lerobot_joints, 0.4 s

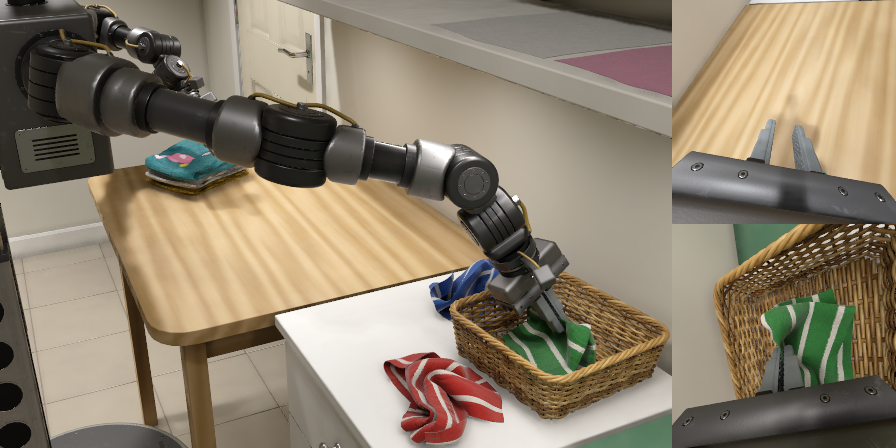R joints 78 52 -92 37 -44 0 -17, 677 -683 76, 50 -19 -84, -86 -13 -49, 3. L joints 69 68 -86 135 -38 -15 54, 425 213 132, 34 -61 -72, -94 -13 -33, 25. Torso joints 740. Camera -36 -1467 691, 37 83 -40, 91 -42 -2
{"right_j1.pos": 77.5, "right_j2.pos": 51.5, "right_j3.pos": -92.1, "right_j4.pos": 36.6, "right_j5.pos": -44.2, "right_j6.pos": 0.5, "right_j7.pos": -17.4, "right_grip.pos": 3, "left_j1.pos": 69.2, "left_j2.pos": 67.6, "left_j3.pos": -86.5, "left_j4.pos": 134.8, "left_j5.pos": -38.5, "left_j6.pos": -15.4, "left_j7.pos": 53.9, "left_grip.pos": 23, "t1.pos": 739.5}

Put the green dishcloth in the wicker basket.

{"right_j1.pos": 76.2, "right_j2.pos": 47.8, "right_j3.pos": -92.8, "right_j4.pos": 29.7, "right_j5.pos": -41.7, "right_j6.pos": 3.3, "right_j7.pos": -18.7, "right_grip.pos": 0, "left_j1.pos": 69.2, "left_j2.pos": 67.6, "left_j3.pos": -86.5, "left_j4.pos": 134.8, "left_j5.pos": -38.5, "left_j6.pos": -15.4, "left_j7.pos": 53.9, "left_grip.pos": 23, "t1.pos": 739.5}
